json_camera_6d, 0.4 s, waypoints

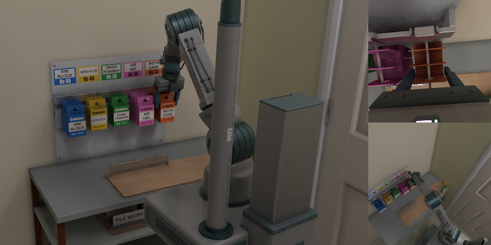R -74 -77 1916, -17 82 54, 87 -14 48, 75. Base. Camera 818, 3 -94 -34
{"arm": {"position": [-0.074, -0.077, 1.916], "rotation": [-0.470, -0.550, 0.691, 0.867, -0.141, 0.478], "gripper": 0.075}, "base": [0.000, 0.000, 0.000]}

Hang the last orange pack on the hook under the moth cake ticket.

{"arm": {"position": [-0.102, -0.099, 1.962], "rotation": [-0.470, -0.553, 0.688, 0.868, -0.145, 0.476], "gripper": 0.075}, "base": [0.000, 0.000, 0.000]}
